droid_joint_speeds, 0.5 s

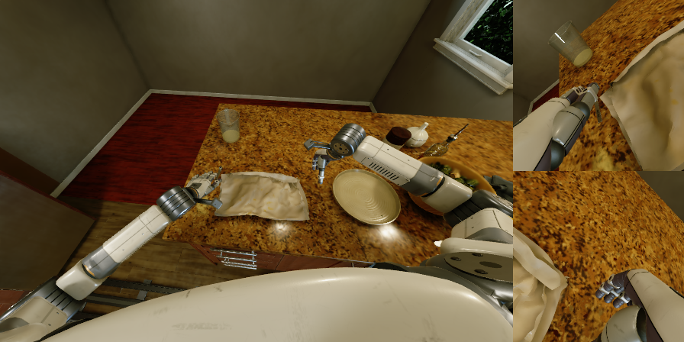R joints 32 60 -42 111 49 -82 50, 483 -319 1045, -30 5 -95, 94 -18 -30, 72, tips 15 4 127, 21 90 126, 4 92 126, -12 91 121, -28 96 107. L joints 20 39 -49 121 12 -71 46, 468 123 998, 7 -2 -100, -97 24 -7, 30, tips 55 -104 74, 27 -143 97, 4 -154 102, -17 -142 101, -40 -123 85. Torso joints 895. Base. Head -9 53. Camera 123 -12 1598, 59 -9 -80, -16 -99 0

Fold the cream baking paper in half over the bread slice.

[-0.03, -0.08, -0.03, 0.04, -0.23, 0.05, 0.15, 0.59, 0.000, 0.026, 0.001, 0.000, -0.039, 0.000, 0.000, -0.039, 0.000, 0.000, -0.039, 0.000, 0.000, -0.042, 0.004, 0.00, 0.00, 0.00, 0.00, 0.00, 0.00, 0.00, 0.69, 0.000, 0.000, 0.000, 0.000, 0.000, 0.000, 0.000, 0.000, 0.000, 0.001, 0.000, 0.000, 0.000, 0.000, 0.000, 0.000, 0.000, 0.000, 0.000, 0.00, 0.00]
